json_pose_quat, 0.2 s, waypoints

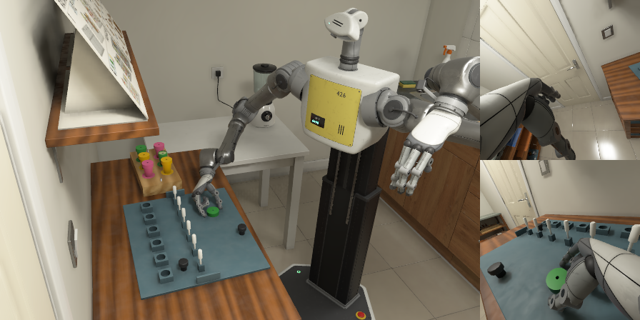R 453 -273 886, 2 70 -72, 100 -5 -3, 42, tips 12 10 134, 16 90 136, 7 47 79, -11 44 70. L 510 484 1426, 0 0 -100, -100 0 0, 104, tips 9 10 133, 25 -112 135, 7 -113 135, -11 -113 131. Base. Camera 1328 793 1901, -60 -63 -49, -73 68 2
{"right": {"position": [0.453, -0.273, 0.886], "rotation": [0.269, -0.675, -0.634, -0.265], "gripper": 0.042, "thumb": [0.012, 0.010, 0.134], "index": [0.016, 0.090, 0.136], "middle": [0.007, 0.047, 0.079], "ring": [-0.011, 0.044, 0.070]}, "left": {"position": [0.510, 0.484, 1.426], "rotation": [0.001, 0.707, -0.707, 0.000], "gripper": 0.104, "thumb": [0.009, 0.010, 0.133], "index": [0.025, -0.112, 0.135], "middle": [0.007, -0.113, 0.135], "ring": [-0.011, -0.113, 0.131]}, "base": [0.000, 0.000, 0.000]}

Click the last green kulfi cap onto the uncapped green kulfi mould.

{"right": {"position": [0.451, -0.273, 0.885], "rotation": [0.265, -0.674, -0.636, -0.266], "gripper": 0.053, "thumb": [0.010, -0.001, 0.133], "ring": [-0.011, 0.044, 0.071]}, "base": [0.000, 0.000, -0.001]}
